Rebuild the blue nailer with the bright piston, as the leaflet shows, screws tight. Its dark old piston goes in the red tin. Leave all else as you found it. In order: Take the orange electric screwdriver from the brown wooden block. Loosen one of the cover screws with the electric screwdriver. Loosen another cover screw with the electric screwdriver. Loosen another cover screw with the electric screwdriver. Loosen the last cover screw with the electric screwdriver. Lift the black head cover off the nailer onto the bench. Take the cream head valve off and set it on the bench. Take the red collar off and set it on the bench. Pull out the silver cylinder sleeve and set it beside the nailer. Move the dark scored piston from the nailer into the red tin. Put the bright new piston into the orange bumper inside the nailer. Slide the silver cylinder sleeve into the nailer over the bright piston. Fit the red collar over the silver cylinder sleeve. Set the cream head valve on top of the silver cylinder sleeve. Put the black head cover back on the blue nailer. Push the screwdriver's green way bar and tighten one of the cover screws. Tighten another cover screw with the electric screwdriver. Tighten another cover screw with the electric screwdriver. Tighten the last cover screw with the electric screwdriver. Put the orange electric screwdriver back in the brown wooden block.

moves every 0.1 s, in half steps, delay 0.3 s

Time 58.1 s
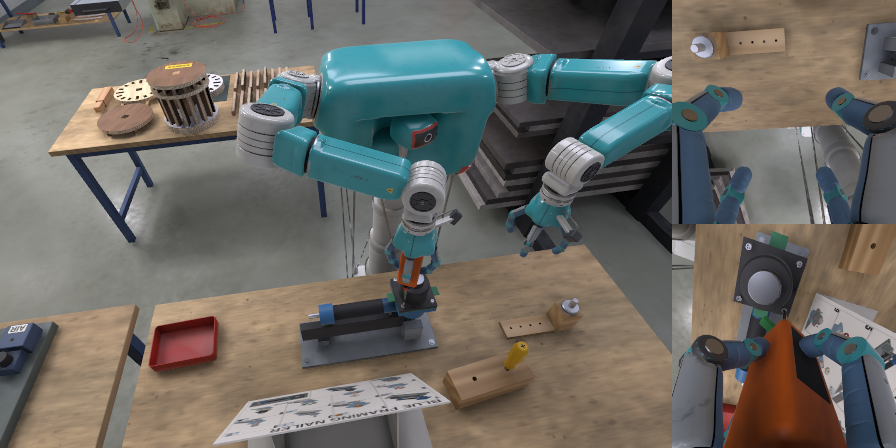C547 R530654357499600499464499407035t500477622i524500622m500525622r476500622e464589383 L602661379500600500434500425085t500550624i549500623m500451623r451500623e663593416

hold
hold
R496514500
hold
R498514502
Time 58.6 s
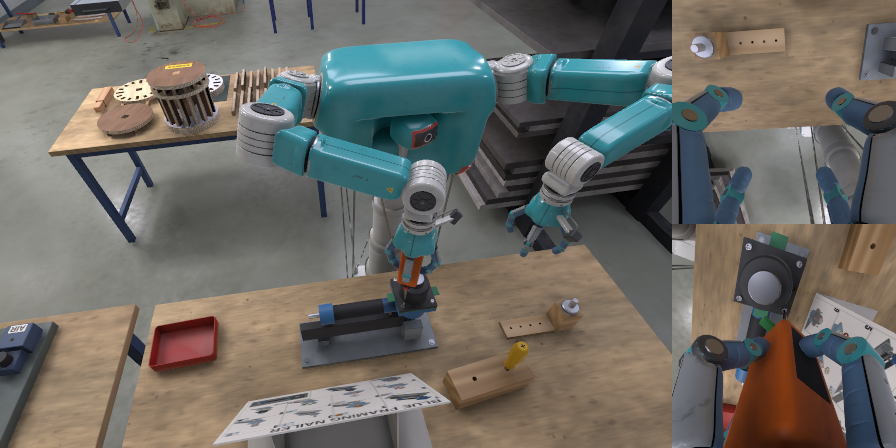C547 R530654357499600499464499407035t500477622i524500622m500525622r476500621e464589383 L602661379500600500434500425085t500550624i549500623m500451623r451500623e663593416

R498512502
hold
hold
hold
hold
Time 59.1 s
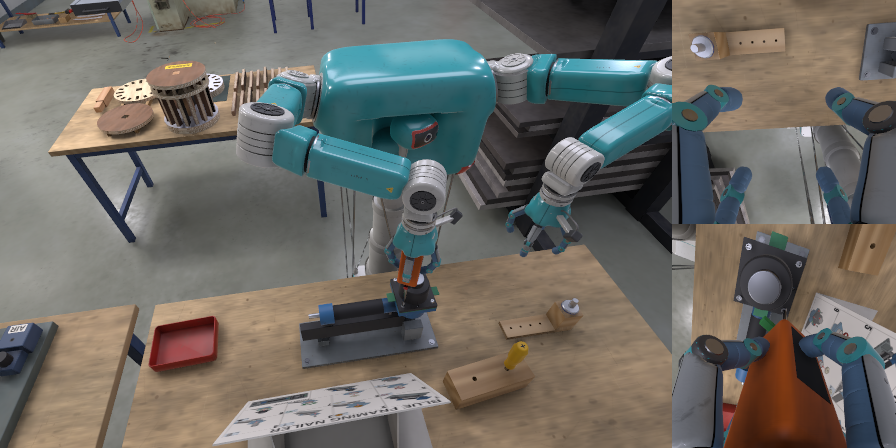C547 R530654357499600499464499407035t500477622i524500622m500525622r476500621e464589383 L602661379500600500434500425085t500550624i549500623m500451623r451500623e663593416

hold
hold
hold
hold
hold
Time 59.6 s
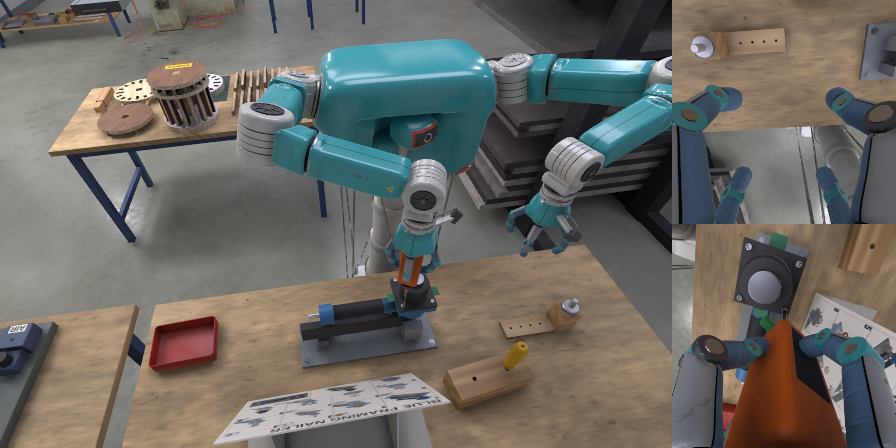C547 R530654357499600499464499407035t500477622i524500622m500525622r476500621e464589383 L602661379500600500434500425085t500550624i549500623m500451623r451500623e663593416

hold
hold
hold
R496510502
R496494502 L500490500
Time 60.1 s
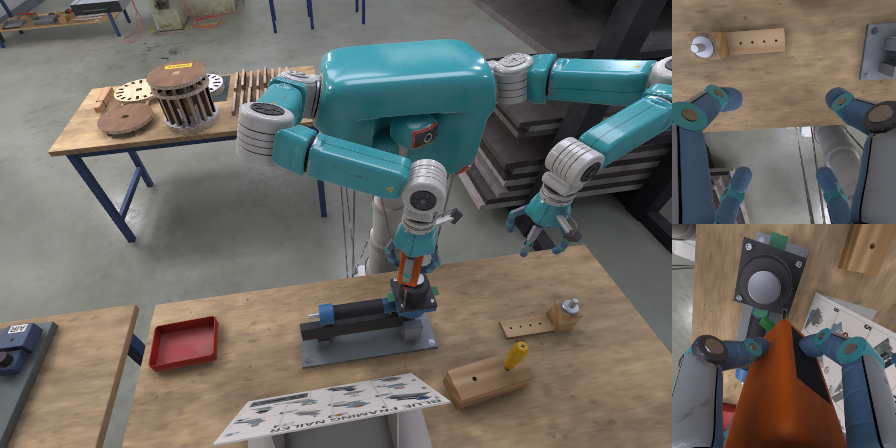C547 R530654357499600499464499407035t500477622i524500622m500525622r476500621e464589383 L602661379500600500434500425085t500550624i549500623m500451623r451500623e663593416

R494476500 L498480500
R476456492500506498500t500531480i458500466m500457466 L496472500
R453448485498514500500 L494466502500498500500
R425462475500522500500 L482466501
R406482466500526500500 L470468498
